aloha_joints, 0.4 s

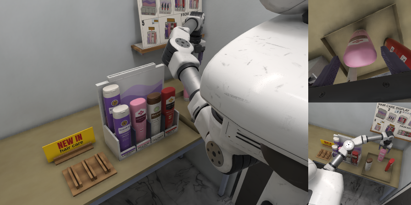R joints 22 107 102 49 69 93 -50, 704 -487 224, 0 0 -100, -34 -94 0, 84. Torso joints 688. Base. Camera 118 397 701, 57 -59 -57, -72 -70 0
[0.382, 1.872, 1.777, 0.858, 1.211, 1.615, -0.875, 0.77, 0.688, 0.000, 0.000, 0.000]

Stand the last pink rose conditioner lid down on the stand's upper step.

[0.377, 1.861, 1.781, 0.872, 1.216, 1.600, -0.881, 0.70, 0.688, 0.000, 0.000, 0.000]
